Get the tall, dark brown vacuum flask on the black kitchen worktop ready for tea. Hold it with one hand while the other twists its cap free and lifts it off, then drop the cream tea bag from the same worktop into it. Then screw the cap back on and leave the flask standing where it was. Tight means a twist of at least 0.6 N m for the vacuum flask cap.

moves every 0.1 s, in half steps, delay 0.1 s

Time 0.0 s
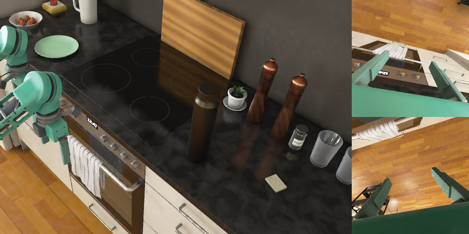C542 R426717433500600500572500431104e354690383 L390717485500600500427500569104e301684476

hold
R500496500 L500496500
R500484500e500484500 L500484500e500484500
R500470500e500470500 L500470500e500470500
R500456500e500458500 L500456500e500458500
R500446500e502448501 L500446500e502450501
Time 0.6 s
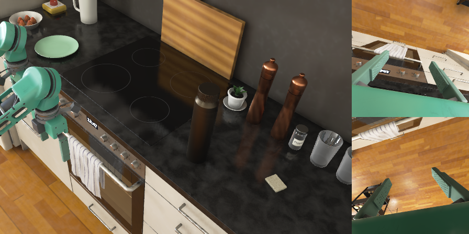C542 R426711433500600500572500431104e354684383 L389711485500600500427500569104e301678476

R500448500e500450500 L500448500e500450500
R500454500e500452500 L500452500e500452500
R500456500e500456500 L500458500e500456500
R500456500e500456500 L500456500e500456500
R500458500e500458500 L500458500e500458500
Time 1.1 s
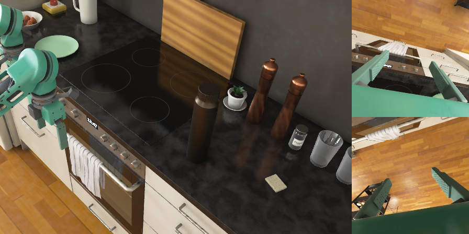C542 R426699433500600500572500431104e354673383 L390699485500600500427500569104e301668476

R500460500e500460500 L500460500e500460500
R500460500e500460500 L500460500e500460500
R500466500e500466500 L500466500e500464500
R500480500e498476499 L500480500e497472501
Le498490499
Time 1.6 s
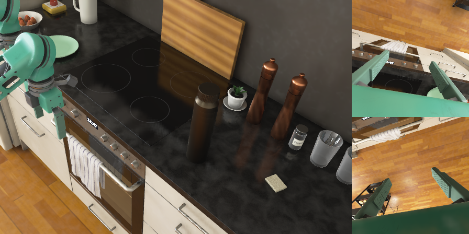C542 R426689433500600500572500431104e354662383 L390689485500600500427500569104e301657476

Re500498500 Le500498500
hold
hold
hold
B501498500
B502489500
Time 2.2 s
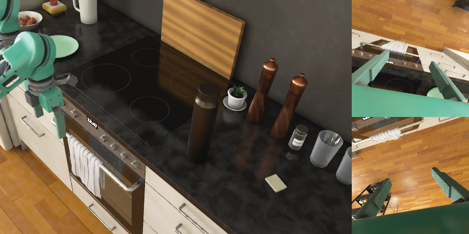C542 R426689433500600500572500431104e354661383 L390689485500600500427500569104e301656476

B505477500
B508464500
L504498498 B511454500
B513445501
B514440501
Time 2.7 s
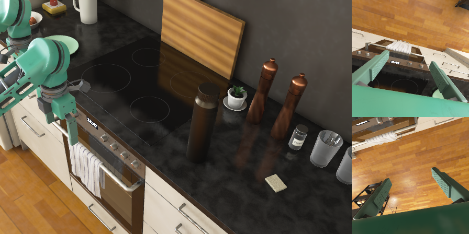C542 R441689424500600500572500431104e372661373 L404689477500600500427500569104e318656466

B515437500
B515438500
B514441500
B512448501
R497500501 B510456500
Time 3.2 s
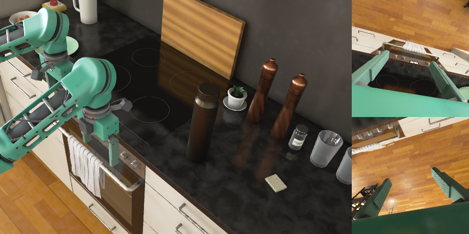C542 R471689407500600500573500431104e400661356 L434689460500600500427500569104e347656449

B508466500
B505479500
B502492500
hold
hold
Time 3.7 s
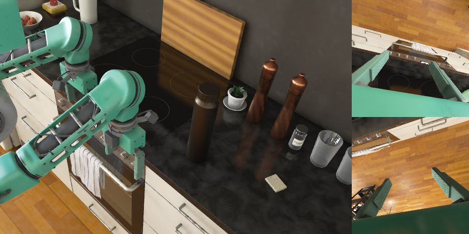C542 R482689401500600500573500431104e409661351 L445689453500600500427500569104e356656444

hold
hold
hold
R507494507501504498500 L507502500502510497500
R517484514503510495500 L517504497504522491500
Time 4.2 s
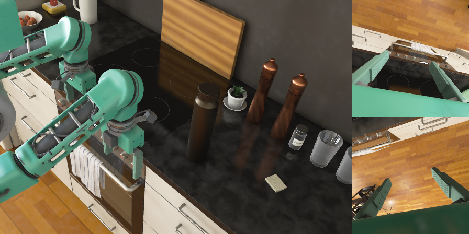C542 R481689401500600500573500431104e409661351 L444689453500600500427500569104e355656444

R532470524508516491500 L531506494509540484500
R542462534511522488500 L541508494514554480500
R549456541512526486500 L548508494517562478500
R551454542515526486500e540504527 L548508494520564478500e501526496
R551452542516526487500 L549510492524564480500
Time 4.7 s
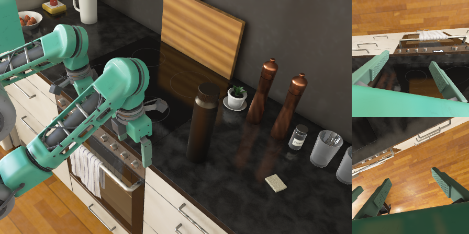C542 R491680409510599507558500419104e419664358 L454691452518598507464500593104e356666443

R551452542516526487500 L549512492526566479500
R551452542516526487500e534492525 L551508493531564480500
R551450542518526488500 L548506494535562480500
R551450542520526489500e535494527 L547508491537562482500
R553450543520526489500 L549508492540560484500
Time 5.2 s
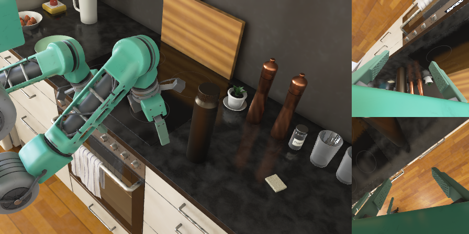C542 R505667420524595518538508408104e429663365 L467693450542590516519475595104e353673442

R551452542517526492500 L550506491545558484500
R551456542514526497500 L550504491546556486500
R549466541507526507500 L549506492548554487500
R548472540500524517500 L548506494551552486500
R546476539495522521500 L546504493554548488500
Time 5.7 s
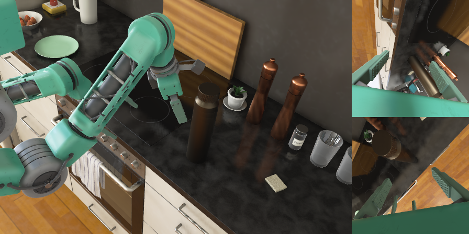C542 R519656431529593521514518403104e444656376 L480695448563574523554437556104e351678441

R546480539491522523500 L547504491556546490500
R546488539487518525500 L548504489560544490500
R546494539486512524500 L544504492560540490500
R544500538485506521500 L546504490562538491500
R543502537485502519500 L546502493563534492500
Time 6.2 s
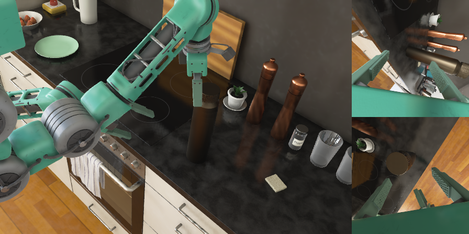C542 R531652442510599508495508400104e461635389 L493696445579554529558419492104e351680440

R532504527488498514500 L544504492566530492500
R521504519493498510500 L544504489568528493500
L542504488567524495500
R503502502499500502500 L543500491569520494500
L540502491571518495500
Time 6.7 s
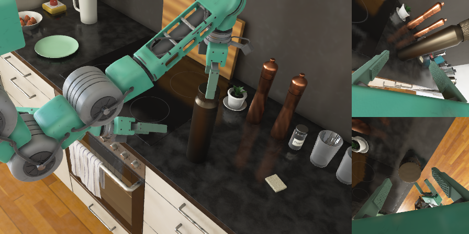C542 R537653447500600500495500400104e467626394 L505697443590529532544440433104e356682439

L541502489571514495500
L540500491569510494500
L536500490564506495500
L527500492548504497500
L518498495531502497500
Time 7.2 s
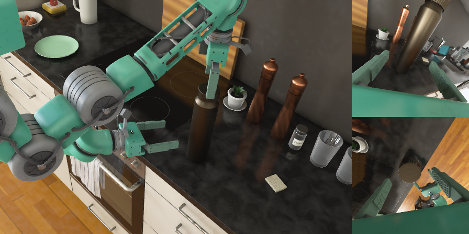C542 R537653447500600500495500400104e468626394 L515697440594505534534491406104e364682437

L507500500516500499500
L502500501506500499500
hold
hold
hold
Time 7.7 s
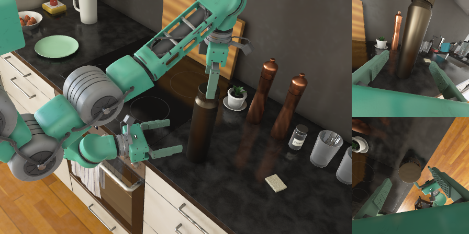C542 R537653447500600500495500400104e468626394 L517697440594500533533500406104e366682437

L500500500
R500504500500500500478 L504500501500500500490
R502510501 L512498503
R503518499 L525496510
R506526499 L539494514
R506536499 L551494518
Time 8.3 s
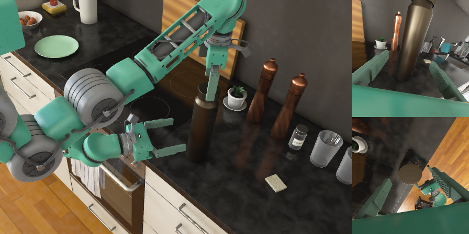C542 R538655447500600500495500400101e468627394 L521697441594500533533500406104e368681436

R502538501 L557494520
R500532500 L559498521
R500522500 L561500520
R500512500 L560500522
Re495498497 L556500521
